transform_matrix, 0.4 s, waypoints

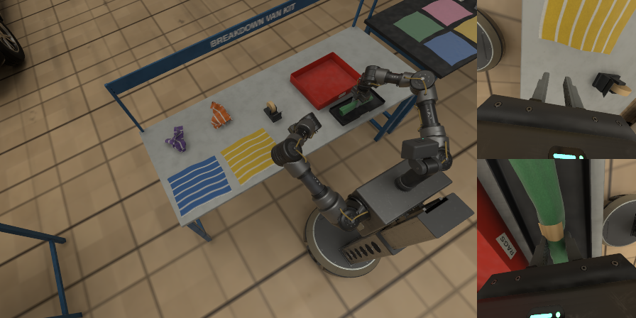R 616 -362 66, 0 0 -100, -100 0 0, 30. L 570 158 141, 26 0 -97, 97 1 26, 28. Base. Camera 15 696 1407, 43 -15 -89, -48 -87 -9
right matrix: -0.005 -1.000 0.001 0.616 -1.000 0.005 -0.001 -0.362 0.001 -0.001 -1.000 0.066; gripper: 0.030
left matrix: -0.015 0.966 0.259 0.570 1.000 0.015 0.001 0.158 -0.003 0.259 -0.966 0.141; gripper: 0.028
base: 0.000 0.000 0.000

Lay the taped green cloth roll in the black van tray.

right matrix: -0.006 -1.000 0.000 0.614 -1.000 0.006 -0.001 -0.368 0.001 0.000 -1.000 0.045; gripper: 0.020
left matrix: -0.015 0.966 0.259 0.570 1.000 0.015 0.001 0.159 -0.003 0.259 -0.966 0.141
